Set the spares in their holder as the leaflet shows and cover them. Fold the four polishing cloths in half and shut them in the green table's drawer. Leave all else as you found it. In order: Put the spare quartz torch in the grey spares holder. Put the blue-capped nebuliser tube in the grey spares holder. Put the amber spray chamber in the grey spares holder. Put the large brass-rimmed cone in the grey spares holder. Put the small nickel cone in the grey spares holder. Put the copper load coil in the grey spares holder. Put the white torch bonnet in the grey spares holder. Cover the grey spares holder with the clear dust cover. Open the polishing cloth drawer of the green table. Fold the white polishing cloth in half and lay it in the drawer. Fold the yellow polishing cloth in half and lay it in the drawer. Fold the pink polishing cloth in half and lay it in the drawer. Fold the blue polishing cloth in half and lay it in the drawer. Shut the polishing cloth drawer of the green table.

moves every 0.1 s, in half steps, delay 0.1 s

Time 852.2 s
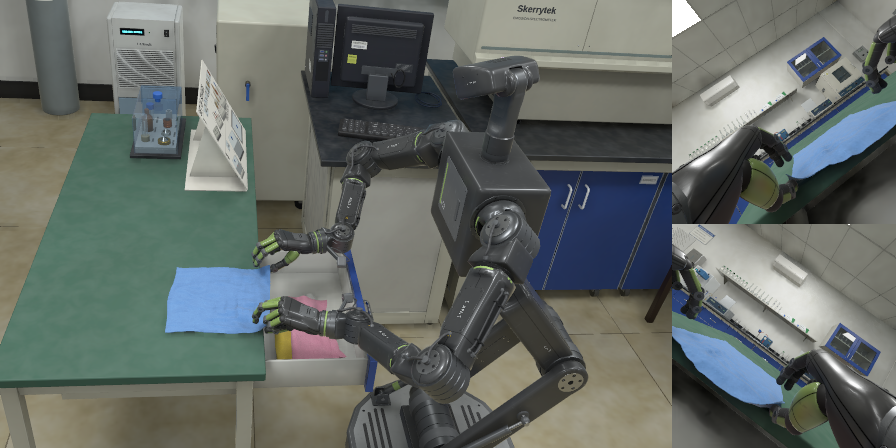C533 R475766608427564476439423480029t515525625i523569626m506569625r490540566l479539559e542731695 L482770552424564507564577493028t515474624i524431625m506431625r490460566l479461559e571732485

hold
Rt500507500i500494500m500496501 Lt500495500i500505500m500504500
Rt500506500
Rt500506500i500493500m500495500 Lt500495500i500506500m500504500
Rt500506500i500493500m500494500 Lt500496500i500506500m500504500
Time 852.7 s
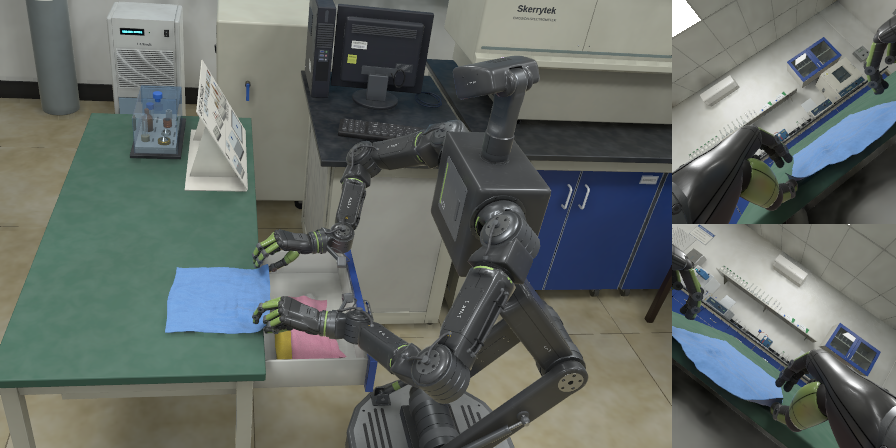C533 R475766608427564476439423480020t515530625i523564626m506566626r490540566l478539559e542731695 L482770552424564508564577493022t515471624i524435626m506434625r490460566l479461559e571732485

Ri500493500m500494500 Lt500497500i500506500m500504500
Rt500505500i500493500m500494500 Lt500497500i500506500m500504500
Rt500506499i500493499m500494499 Lt500496500i500506500m500504500
Rt500506499i500493499m500494499 Lt500496500i500506499m500504500
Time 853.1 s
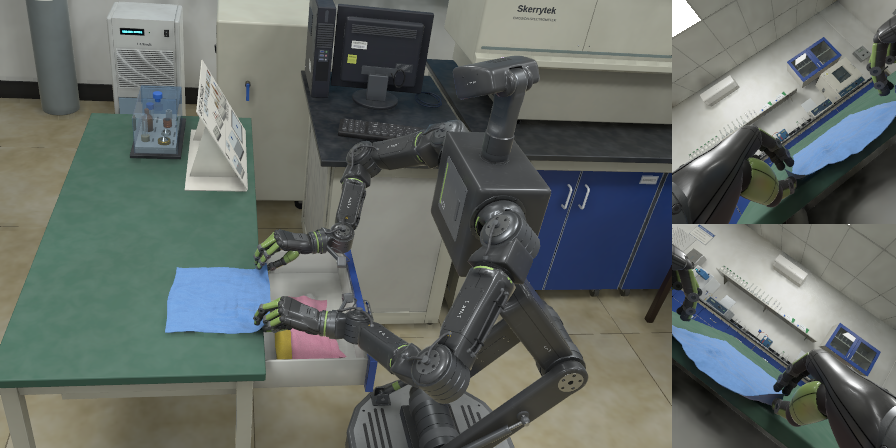C533 R475766608427564476439423480006t515536625i524556626m506559626r490540566l478539559e542731695 L482770552424564508564577493012t515468624i524442626m506439625r490460566l479461559e571732485

Rt500505500i500494500m500495500 Lt500496500i500506499m500505500
Rt500504500i500495499m500495500 Lt500496500i500506500m500505500
Rt500505500i500495499m500495500 Lt500496500m500505500
Rt500507500m500495500 Lt500496500i500505499m500505500
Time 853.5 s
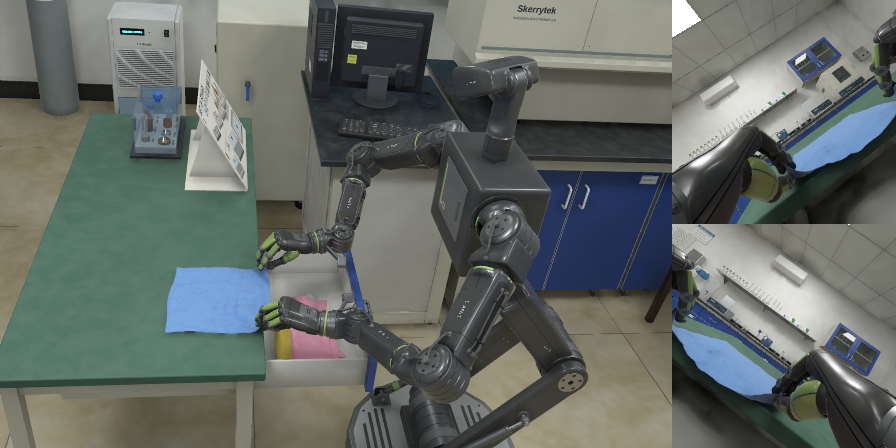C533 R475766608427564476439423480000t515540625i524551626m506552625r490540566l478539559e542731695 L482770552424564508564577493001t515463624i524449626m506445625r490460566l479461559e571732485

Rm500495500 Lt500495500m500505500
Rt501509497i498495498m500496498 Lt500495500m500505500
Rt502520493i496491496m499490495r500500497l501500498 Lt500493500m500505500
Rt503528489i495487495m498487493 Lt501493499
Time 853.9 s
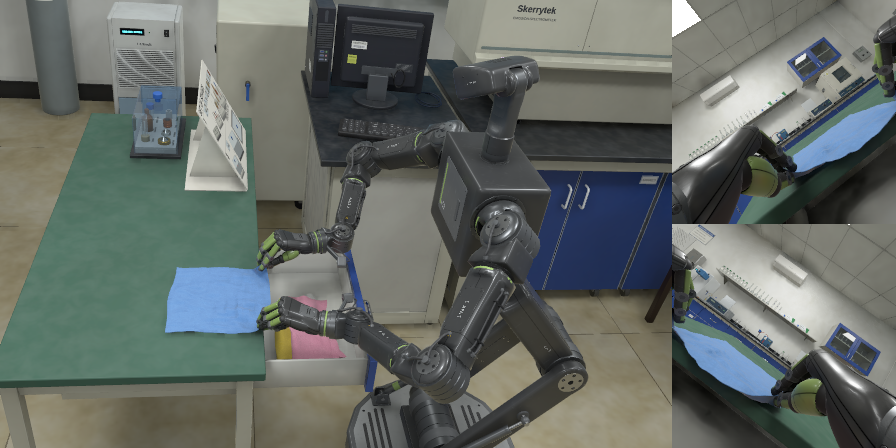C533 R475766608427564476439423480000t514541626i525549625m507549626r490540566l479539559e542731695 L482770552424564508564577493000t514461625i525451625m506450626r490460566l479461559e571732485

Rt504528488i495487494m498487493r500500497l501500497 Li498503499m500502499
Rr500500497 Lt502486495i497507497m499506496r500500498l500500499
Rr500500497l500500498 Lt503478491i496511495m499510494r500500497l501500497
Ri497486494r500500497l500500498 Lt503474488i495513494m499512493r500500497
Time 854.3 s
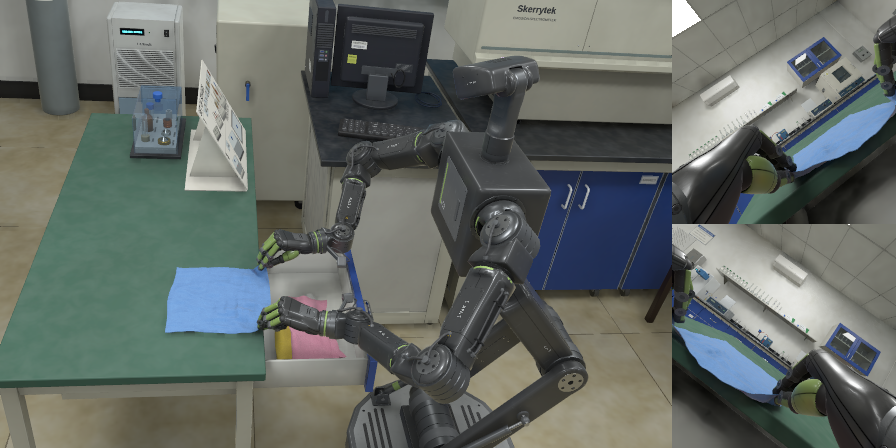C533 R475766608427564476439423480000t514543625i522550626m507548626r490540562l479539556e542731695 L482770552424564508564577493000t514459625i525451625m506452625r490460565l478461559e571732485

Rr500500497l500500498 Lr500500497l501499497
Rl500501498 Lm498511494r500500497
Rr500501498l500501498 Li497514494r500500497l500500498
Rl500501498 Lr500500497l500500498
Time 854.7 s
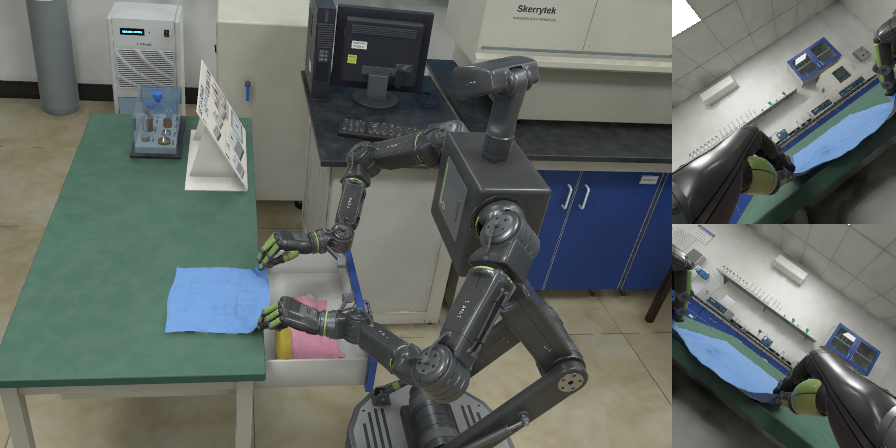C533 R475766608427564476439423480000t514543625i521550626m507548626r491540559l479540553e542731695 L482770552424564508564577493000t513457625i522450625m504453625r490460561l479460555e571732485

Rr499501498 Ll500500498
Rr499501499l500501499 Lr500499497l500499498
Rl500501499 Ll500499498
Rr500502499
